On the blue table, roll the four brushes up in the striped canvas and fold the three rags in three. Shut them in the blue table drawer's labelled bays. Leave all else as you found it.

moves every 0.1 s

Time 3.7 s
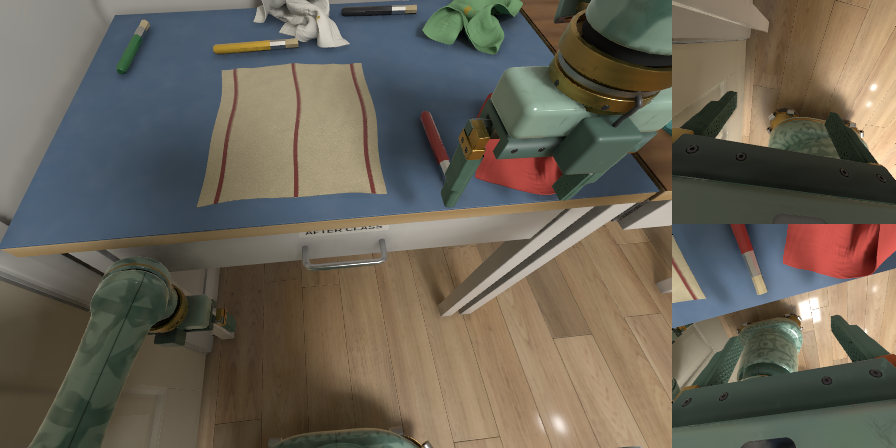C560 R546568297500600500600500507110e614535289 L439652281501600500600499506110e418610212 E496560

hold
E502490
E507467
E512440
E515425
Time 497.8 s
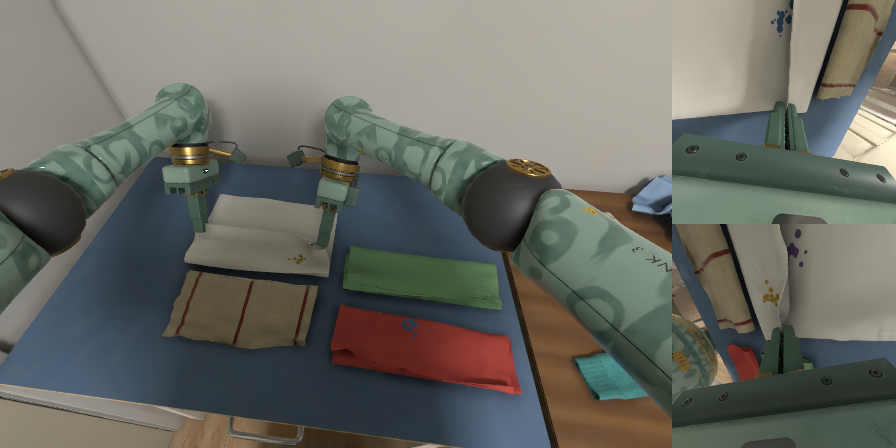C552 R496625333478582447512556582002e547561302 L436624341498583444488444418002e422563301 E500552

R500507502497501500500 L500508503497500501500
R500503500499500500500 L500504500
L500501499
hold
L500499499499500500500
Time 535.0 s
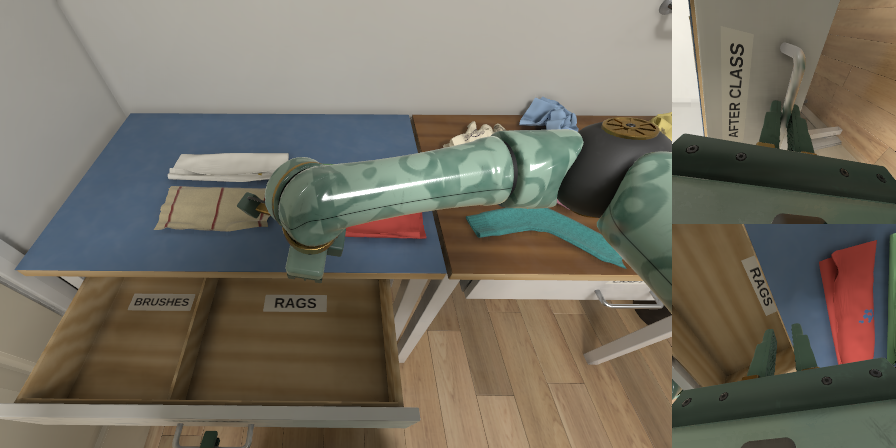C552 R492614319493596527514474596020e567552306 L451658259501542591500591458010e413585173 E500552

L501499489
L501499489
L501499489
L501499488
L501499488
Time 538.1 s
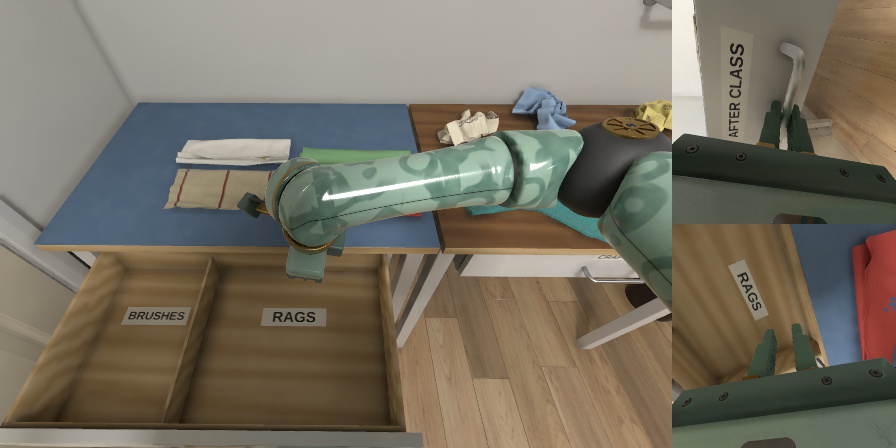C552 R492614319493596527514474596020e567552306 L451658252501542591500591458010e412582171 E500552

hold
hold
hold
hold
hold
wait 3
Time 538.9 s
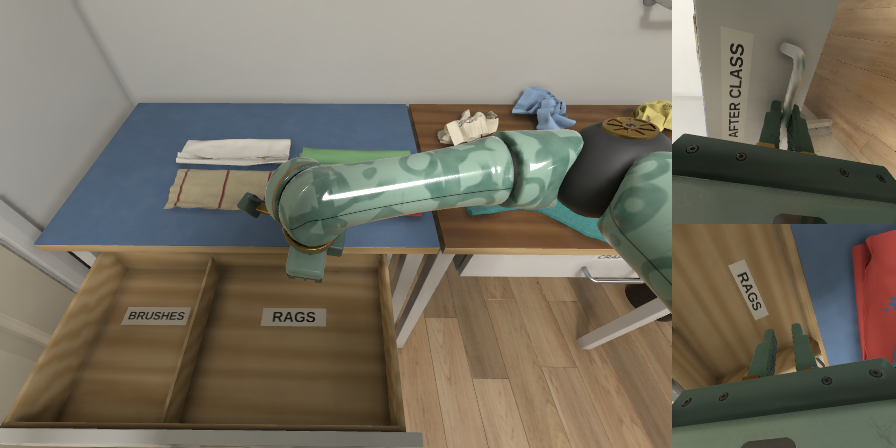C552 R492614319493596527514474596020e567552306 L451658252501542591500591458010e412582171 E500552

L500500500500500500518
hold
hold
hold
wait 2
R503500502500497501500 L500495491
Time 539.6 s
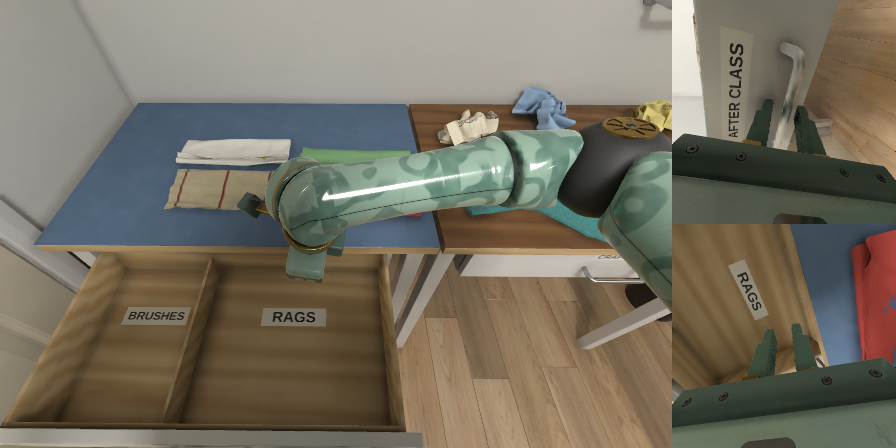C552 R492614319493596527513474596020e567552306 L451658252501542591500591458028e412582171 E500552

R505499504501494502500 L499488483501500500500
R508499505501493502500 L499478480504500500500
R509499506501493503500 L498469483506500500500
R509500507501495503500 L496460491508500500500
R509500507501497503500 L495453498510500500500
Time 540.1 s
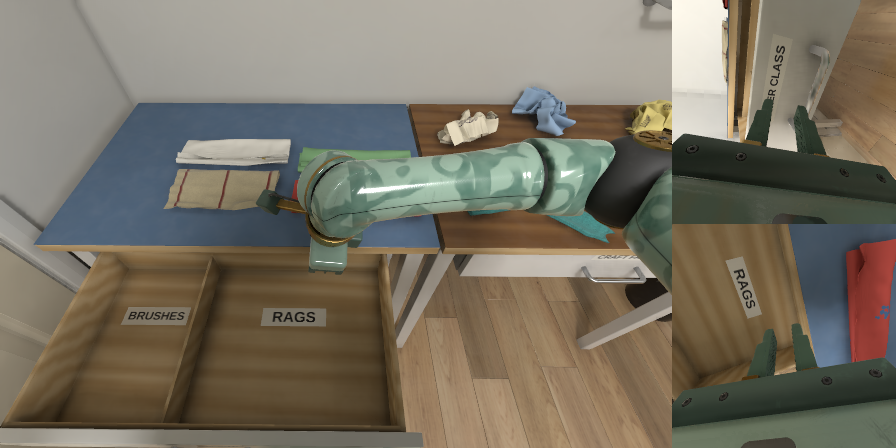C552 R496614323485595528504473596020e575555305 L449643244501534594500594466028e407572167 E500552

R508499506501499503500 L495452504512500500500
R509499506501499503500 L496454509512500500500e479488507
R509499505501499503500 L496462519509500500500e474499517
R508499506501499503500 L495470529506500500500e474506522
R508499506501499503500 L495476537505500500500e480511522
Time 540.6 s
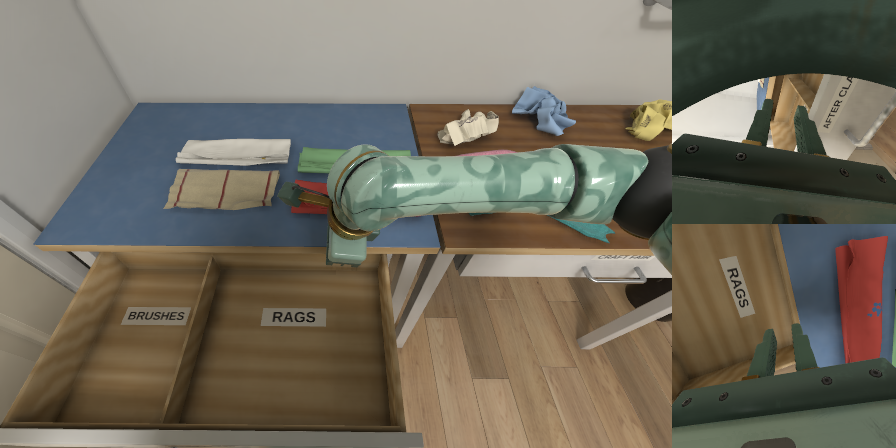C552 R501613326479593529504471596020e583556303 L447622253501519598500598481028e395567172 E500552

R508500506501499503500 L495480541504500500500e487512518
R508499506501500503500 L496483543503500500500
R507500505501500503500 L496486543
R506499504501499503500 L495492543498500500500
R506499504 L495497544495500500500
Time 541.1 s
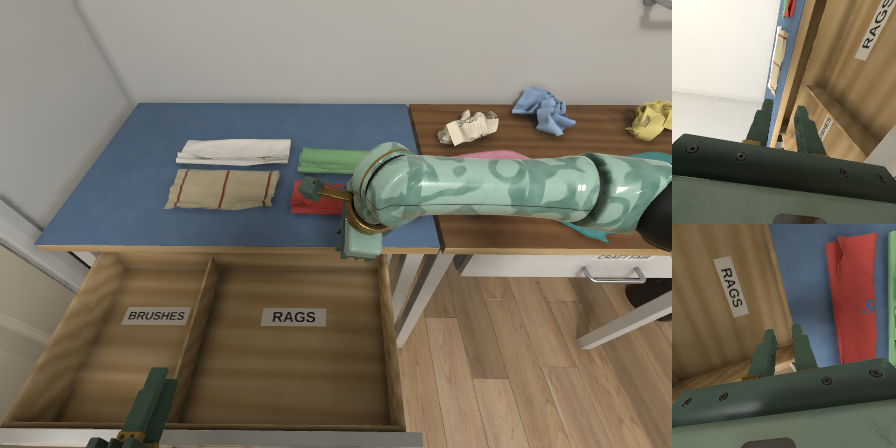C552 R505613328475592530504470595020e589558300 L444616275501517599500599483028e392575180 E500552

R506499504500499502500 L496499545494500500500
R506500504500499502500 L496499545494500500500e502527524
R506500504501500502500 L496499544493500500500e498527530
R505499504501500502500 L496499544493500500500e496525536
R505499504501499502500 L497499543491500500500e495524542
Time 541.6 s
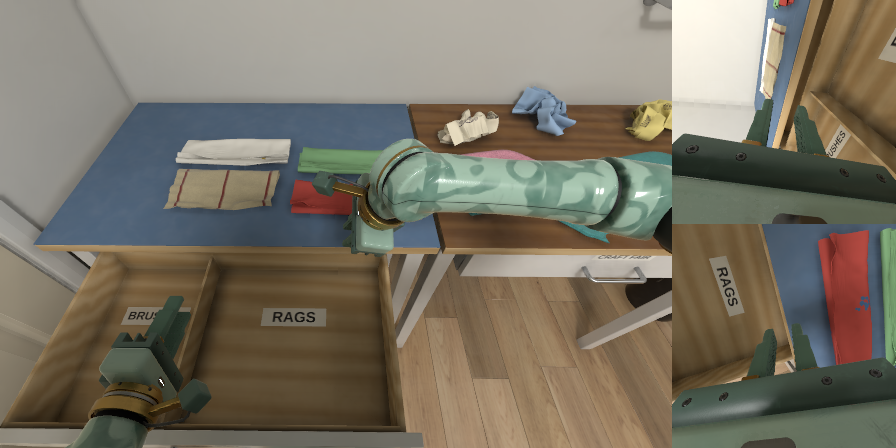C552 R508613331471590531504469595020e593559298 L442616301501529596500596471028e392589194 E500552

R505499504500499502500 L498500541489500500500e495522547
R506500503500500502500 L499499540485500500500e497521552
R506499504501500502500 L500498539483500500500e502519556
R505499503501499502500 L502497537482500500500e508518558
R505499503 L503498536481500499500
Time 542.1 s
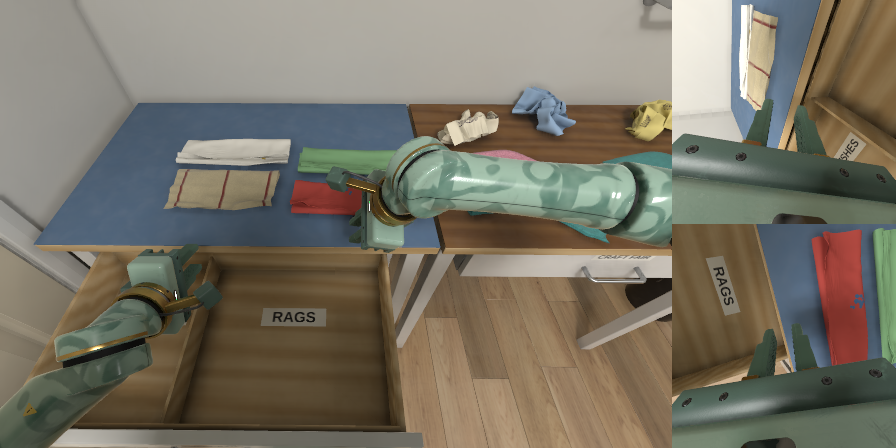C552 R511613333468589532504468595020e597560296 L442615323500554584499584446028e393600222 E500552

R505500503500499502500 L503497536481500499500
R505500504 L502496535482500499500
R505499504501500502500 L503496532482500500500
R505499503501500502500 L504495529482500500500
R507499504501499503500 L506494528483500500500
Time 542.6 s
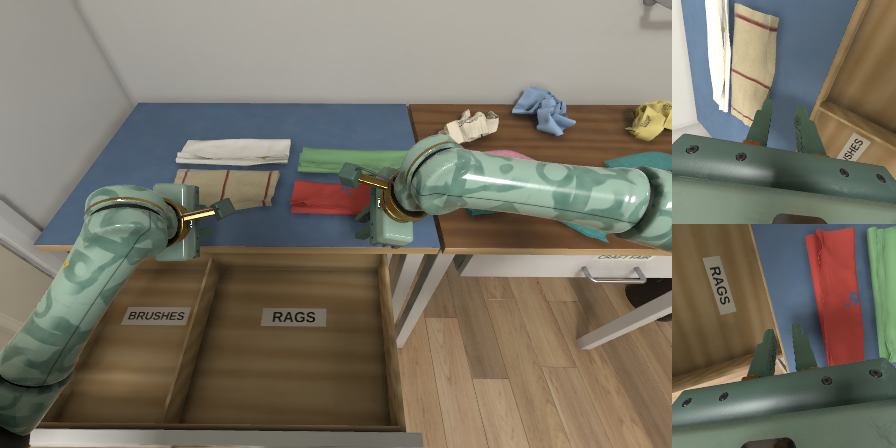C552 R514613335464588532504467594020e600561294 L444613341500579562499562421028e404604253 E500552

R508499505501499503500 L508493526483500499500
R508499506501499503500 L510493524482500499500
R507499505501499503500 L510493521483500500500
R507499504501499502500 L508494516487500500500
R505499503 L505495511491500500500
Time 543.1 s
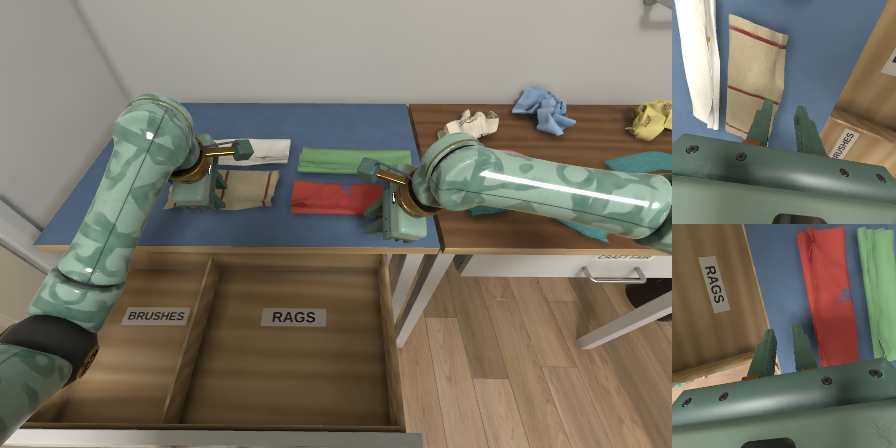C552 R518613338460585533504466594020e605561290 L448610353501593537499537407028e416596277 E500552

R502499501500500501500 L502497505495500500500
hold
L500499500
hold
hold
B503504503
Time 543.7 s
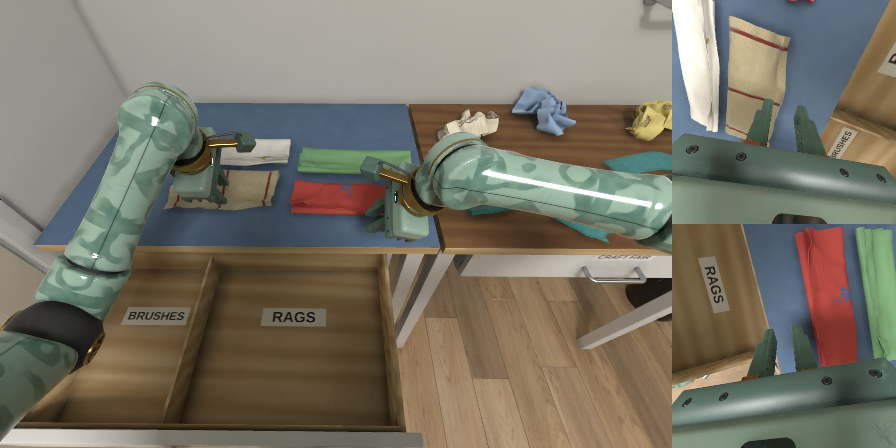C552 R518613338459585533504466594020e606561290 L449609354500594534499534406028e418594280 E500552

B508510507
B513516511
B517520513
B517521513
B515518511
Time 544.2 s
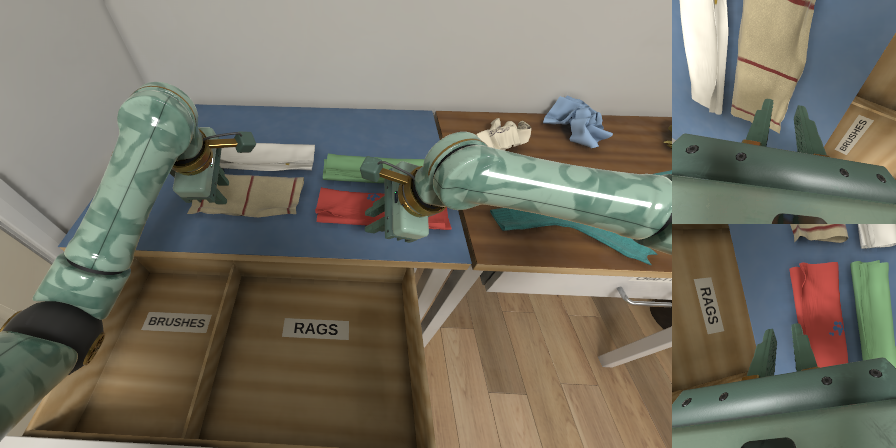C552 R518613338459585533504466594020e606561290 L449609354500594534499534406028e418594280 E500552

B510512508
hold
hold
hold
hold
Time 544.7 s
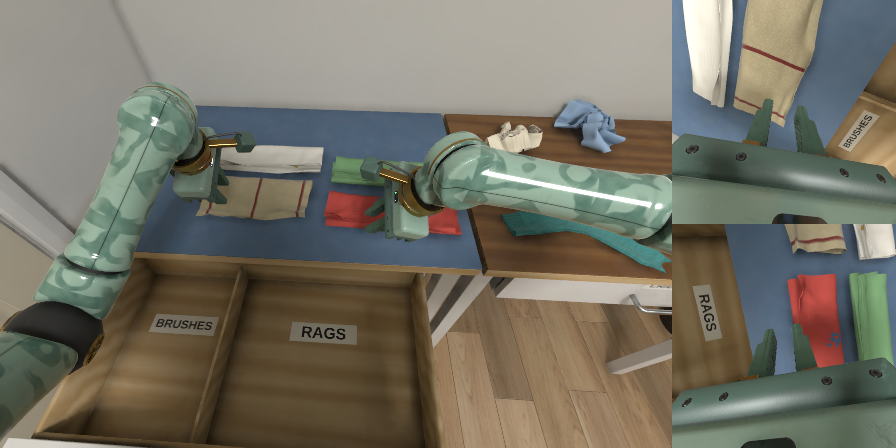C552 R518613338459585533504466594020e605561290 L449609354500594534499534406028e418594280 E500552

hold
hold
hold
hold
R500498500 L500498500
Re502503503 Le499505505
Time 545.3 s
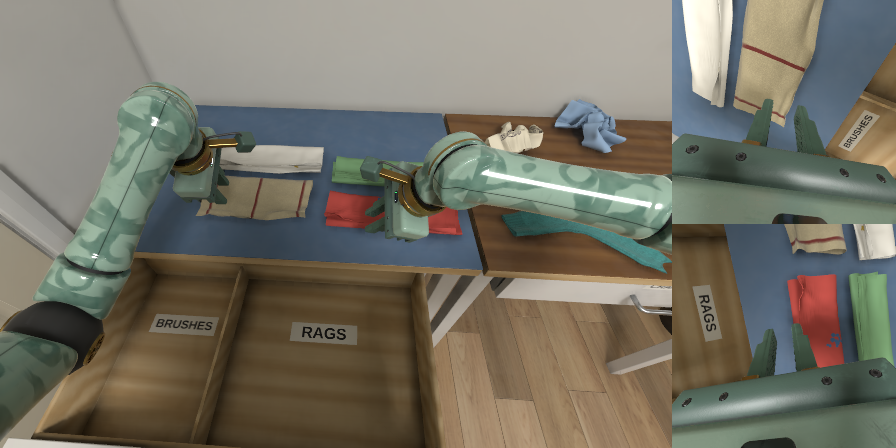C552 R518612338459585533504466594020e606561290 L449609354500594534499534406028e418594280 E500552

Re503507505 Le498510508
R500500499e503509507 Le496512511
Re503509507 Le494510512
Re503509507 Le491508512
R500500499e502508507 L500499499e489505512
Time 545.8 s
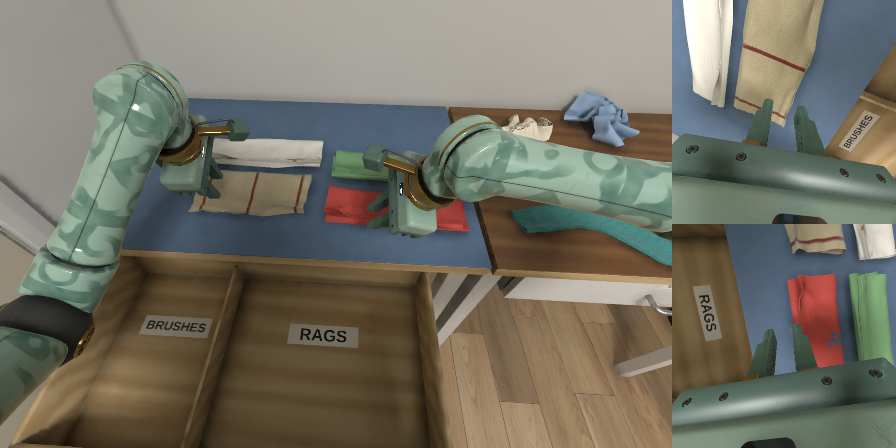C552 R518604334459585533504466594020e607557289 L449600350500594534499534406028e416591281 E500552

Re502507506 L500500500e490504510
R500500500 Le493502507
hold
hold
hold
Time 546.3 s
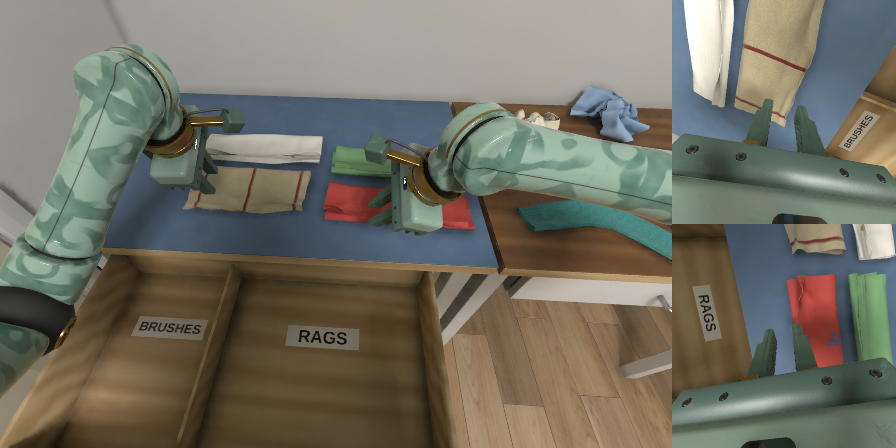C552 R518599332459585533504466594020e608555289 L449596348500594534499534406028e412587282 E500552

R500501499
hold
L500500499500500500540
L502501503499501500540
L504501507497502500535e502492509
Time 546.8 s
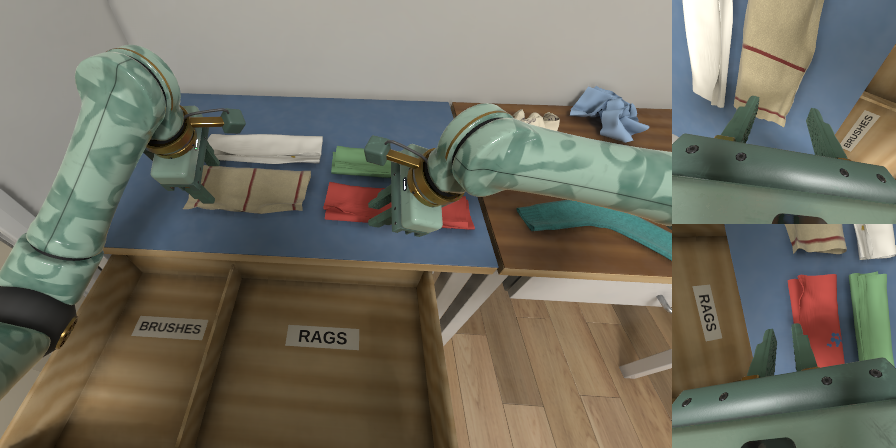C552 R518600332459585533504466594020e608555289 L449597348501594534499534406068e413588283 E500552

L507502513494502500500e502484515
L509503517492503500500e506480518
L510503519492503500500e511479519
L510503519492504500500e513479519
L510505519492503500500e515480518
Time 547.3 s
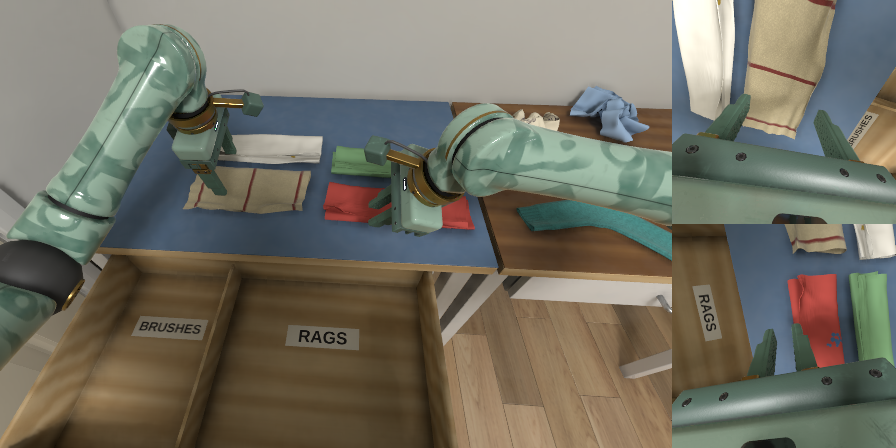C552 R518600332459585533504466594020e608555289 L453598357501598520493520402080e417577292 E500552

L510507518492503500500
L509510516492502500500
L507514513492500501500
L506518510493500501500
L505520508494500500500
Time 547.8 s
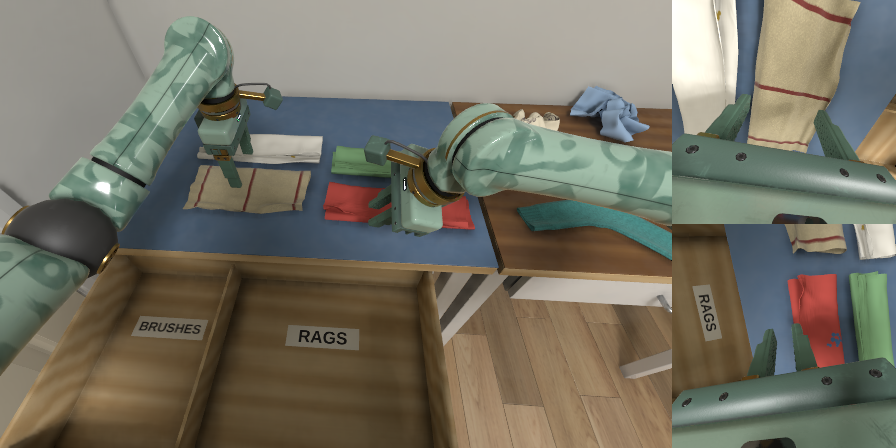C552 R518600332459585533504466594020e608555289 L457605365500600504491504401080e429570299 E500552

L503521505496500500500
L501522502
L500519500
L500514500500500500500
L501508500
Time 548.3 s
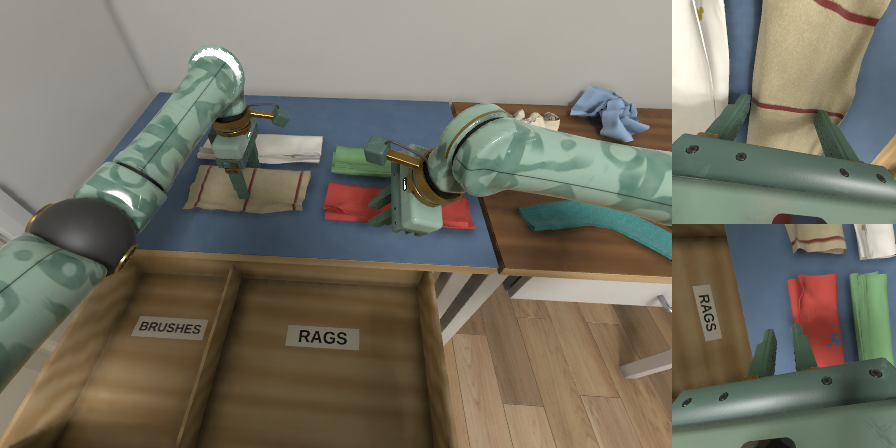C552 R518600332459585533504466594020e608555289 L458615367500600500491500400080e433571299 E500552

hold
L500500499
hold
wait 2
R500499499500500500540
R500499499500500500540
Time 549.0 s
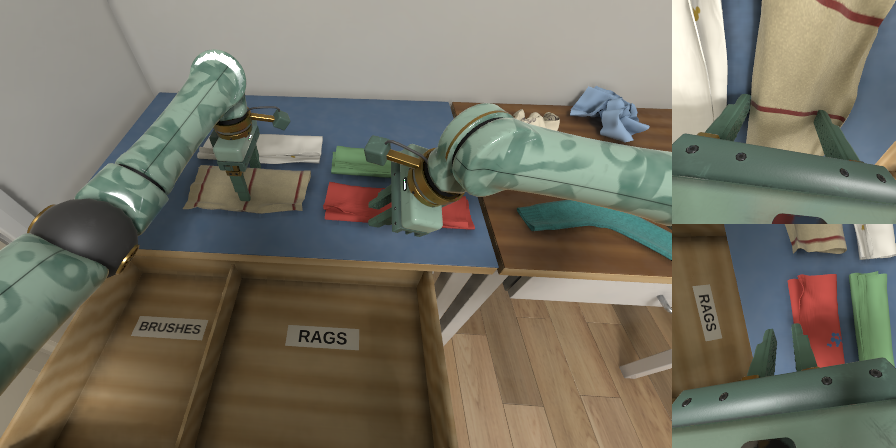C552 R518600332459585533504466594025e608555289 L458616367500600500490500400080e433571299 E500552

R500499500500500500540
R500500500500500500514
hold
hold
hold
hold
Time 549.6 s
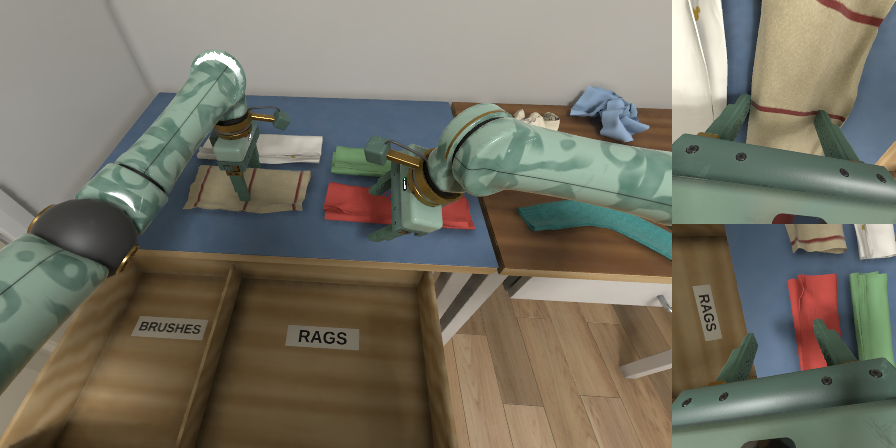C552 R518600332459585533504466594070e608555289 L458616367500600500490500400080e433571299 E500552

L500499499500500500496
hold
L500499500500500500496
hold
L500499499500500500496
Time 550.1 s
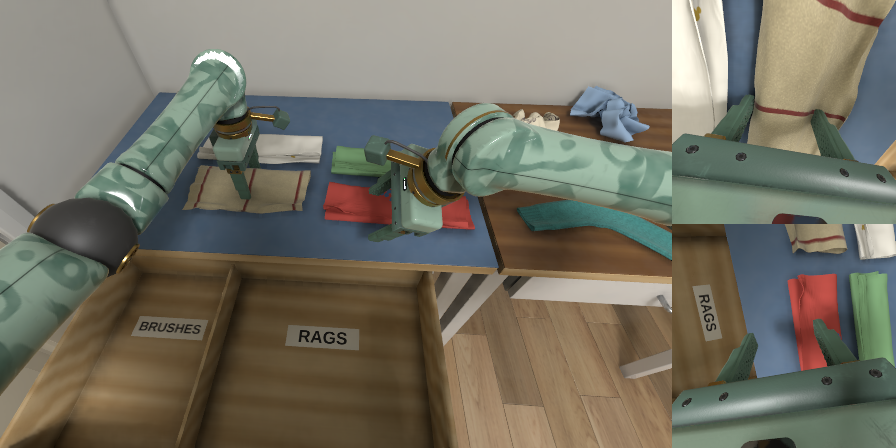C552 R518600332459585533504466594070e608555289 L458616367500600500490500400072e433571299 E500552

hold
L500500499500500500496
hold
L500499500500500500496
L500499500
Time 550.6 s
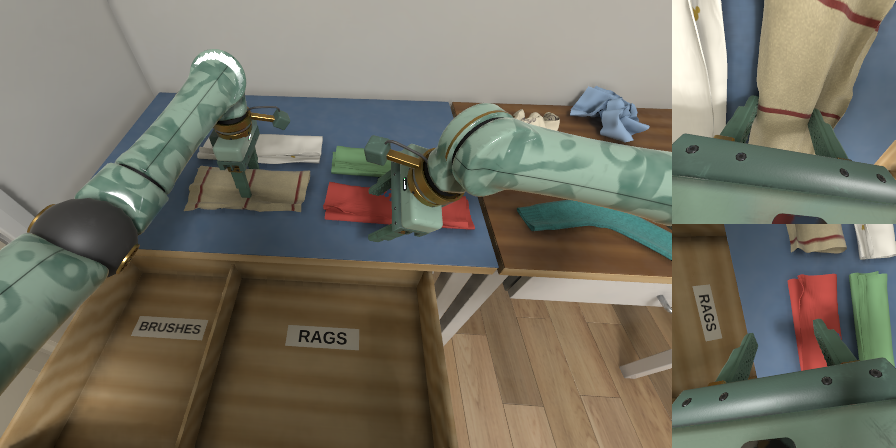C552 R518600332459585533504466594070e608555289 L458616367500600500490500400062e433571299 E500552

L500499500500500500496
hold
L500500499500500500496
hold
hold
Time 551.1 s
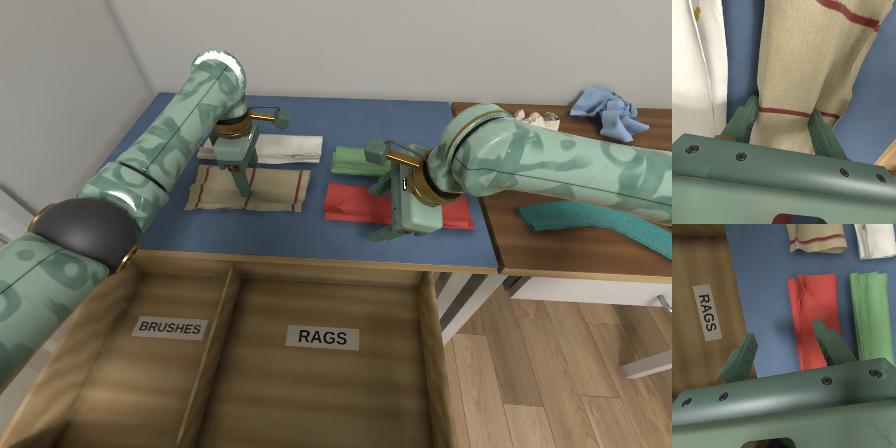C552 R518600332459585533504466594070e608555289 L458616367500600500490500400061e433571299 E500552

L500500499500500500505
hold
hold
L500500499
hold
L500500499
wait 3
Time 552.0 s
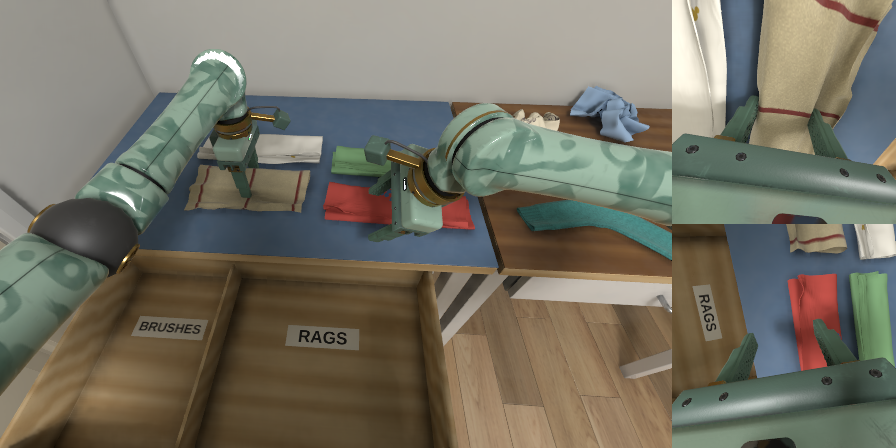C552 R518600332459585533504466594070e608555289 L458616367500600500490500400061e433571299 E500552

L500499499
L500498499
hold
L500497500
L500496500
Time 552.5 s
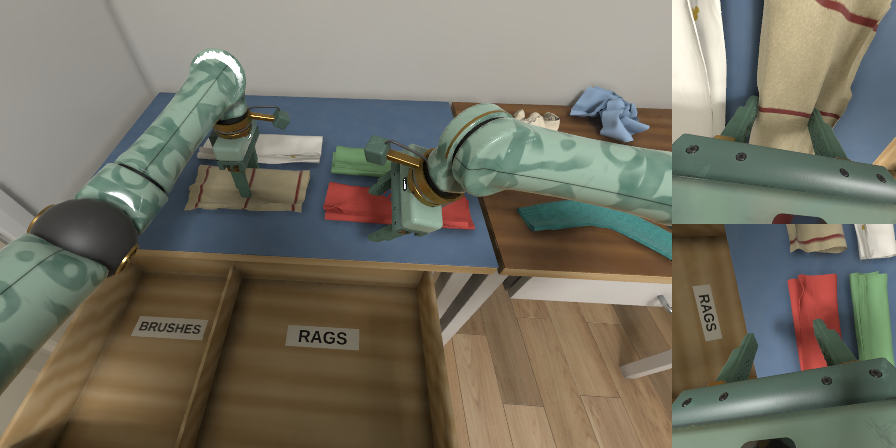C552 R518600332459585533504466594070e608555289 L458616366500600500490500400061e433571299 E500552

hold
L500498499
L500499499500500500496
L500498499
L500497500501500500496
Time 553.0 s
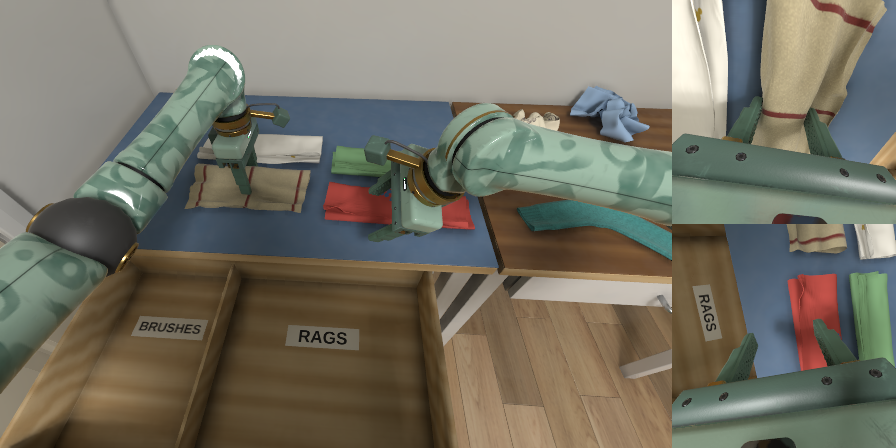C552 R518600332459585533504466594070e608555289 L458615366500600500490500400052e433571299 E500552

L500497500
L500498499500500500496
L500498499
L500498500500500500496
L500497500
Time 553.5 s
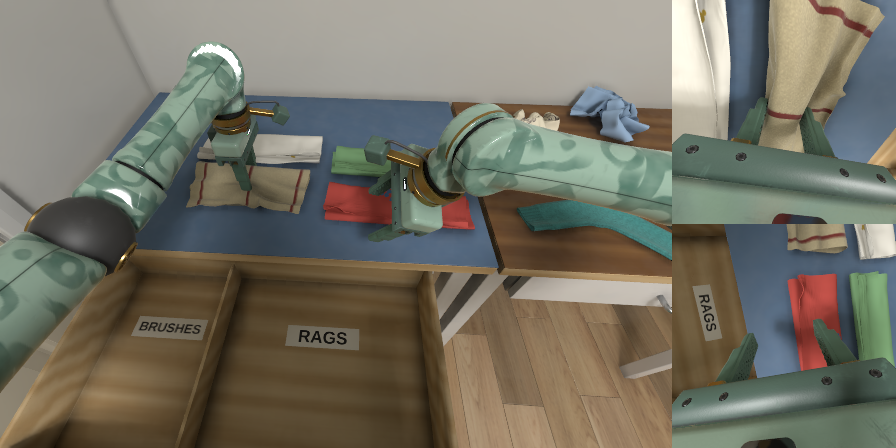C552 R518600332459585533504466594070e608555289 L458613367500600500490500400041e433570299 E500552

L500499499500500500496
hold
L500500499500500500496
hold
L500500500500500500496
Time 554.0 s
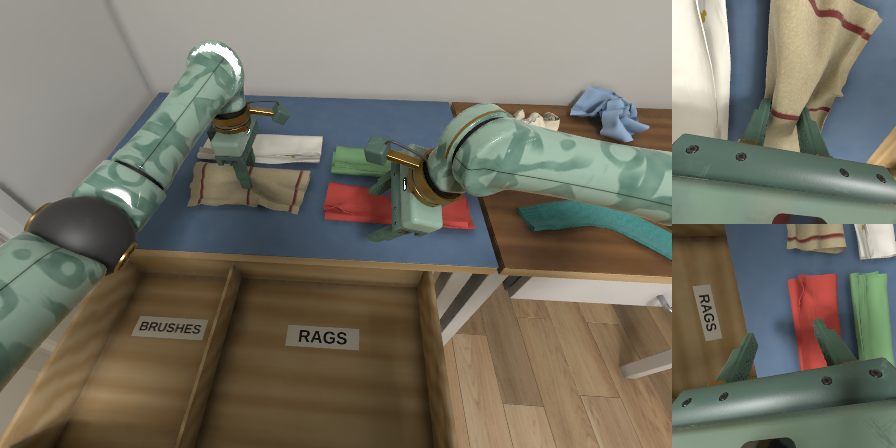C552 R518600332459585533504466594070e608555289 L459613366500600500490500400033e433570299 E500552

hold
L500501500500500500497
hold
hold
hold
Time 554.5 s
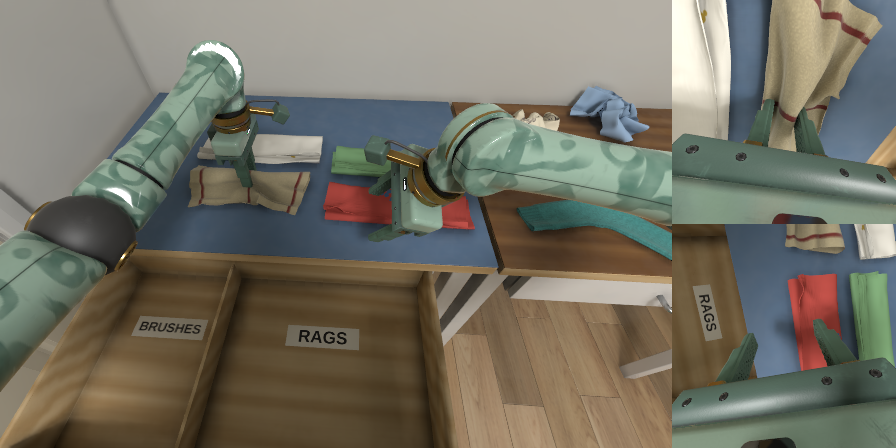C552 R518600332459585533504466594070e608555289 L458613367500600500491500400026e433570300 E500552

L500500499
L500500499500500500493
hold
L500501500500500500493
hold
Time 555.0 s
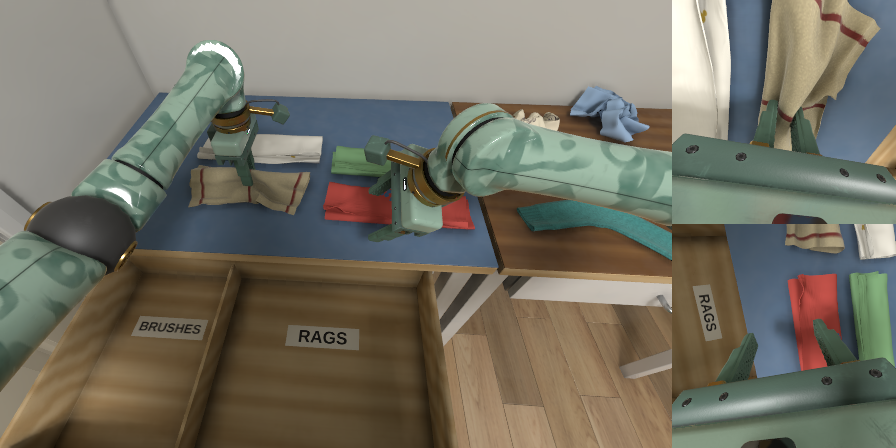C552 R518600332459585533504466594070e608555289 L458613367500600500491500400018e433570299 E500552

hold
hold
L500500499500500500493
L500499499500500500504
L500497500
L500496500
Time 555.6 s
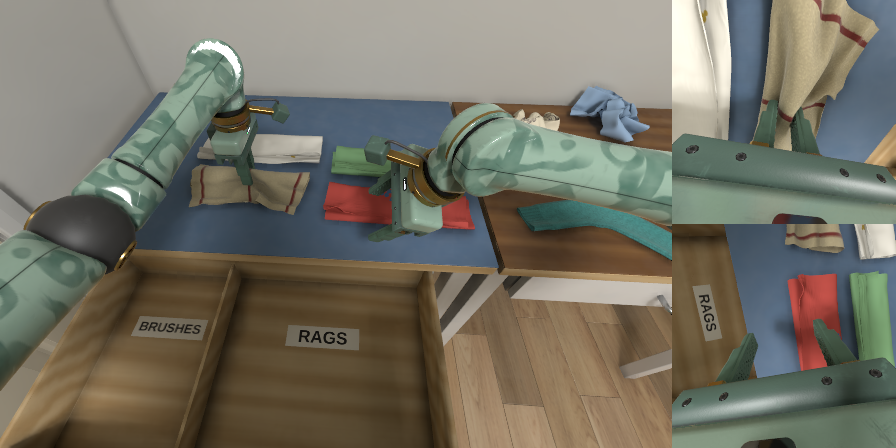C552 R518600332459585533504466594070e608555289 L458612366500600500491500400018e433570299 E500552

L500495499
L500494499
L500494500
L500493500
L500492499
